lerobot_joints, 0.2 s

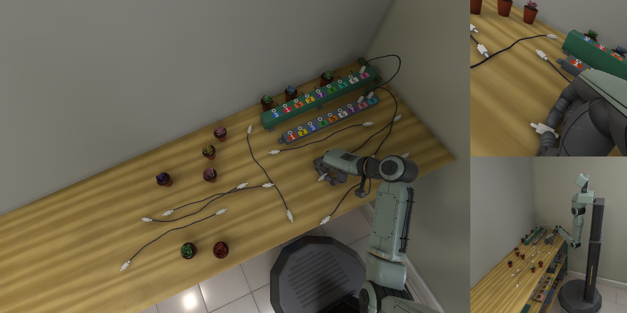R joints 40 -3 111 35 -90 -38, 460 -132 0, -4 24 -97, 99 16 0, 0, tips 22 41 128, 25 67 131, 8 53 86, -13 49 76. Torso joints 691. Base. Camera 347 191 840, 38 -8 -92, -45 -88 -11
{"j1.pos": 39.6, "j2.pos": -2.9, "j3.pos": 111.4, "j4.pos": 35.3, "j5.pos": -90.4, "j6.pos": -38.0, "grip.pos": 0, "thumb_x.pos": 22.4, "thumb_y.pos": 40.7, "thumb_z.pos": 128.4, "index_x.pos": 25.0, "index_y.pos": 66.8, "index_z.pos": 130.6, "middle_x.pos": 8.0, "middle_y.pos": 52.5, "middle_z.pos": 86.1, "ring_x.pos": -13.3, "ring_y.pos": 48.7, "ring_z.pos": 76.3, "t1.pos": 690.7, "forward.pos": 0.0, "left.pos": 0.0, "turn_left.pos": 0.0}

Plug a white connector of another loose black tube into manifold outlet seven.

{"j1.pos": 39.2, "j2.pos": -3.0, "j3.pos": 113.0, "j4.pos": 34.6, "j5.pos": -90.7, "j6.pos": -36.9, "grip.pos": 0, "thumb_x.pos": 23.4, "thumb_y.pos": 46.1, "thumb_z.pos": 126.4, "index_x.pos": 25.9, "index_y.pos": 61.8, "index_z.pos": 128.5, "middle_x.pos": 8.0, "middle_y.pos": 52.6, "middle_z.pos": 85.3, "ring_x.pos": -13.4, "ring_y.pos": 48.7, "ring_z.pos": 76.2, "t1.pos": 690.7, "forward.pos": -0.2, "left.pos": 0.0, "turn_left.pos": 0.0}
